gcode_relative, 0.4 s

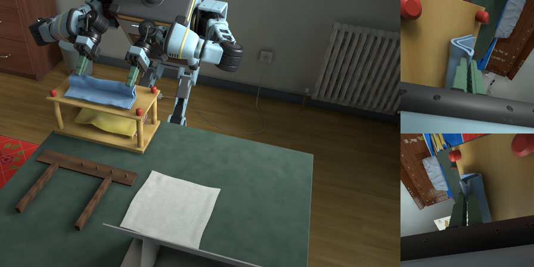R 609 -112 224, 80 0 -60, -60 0 -80, 4. L 606 85 223, 79 -4 -61, 61 0 79, 4. Base. Camera 1657 583 981, -75 -16 -65, -27 96 7

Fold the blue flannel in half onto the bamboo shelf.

T1 G91 G1 X-16.3 Y-0.1 Z-13.0 A-0.3 B-3.0 C0.0 S0.0
T2 G91 G1 X-16.3 Y-0.5 Z-13.4 A-0.1 B-2.9 C-0.1 S0.0
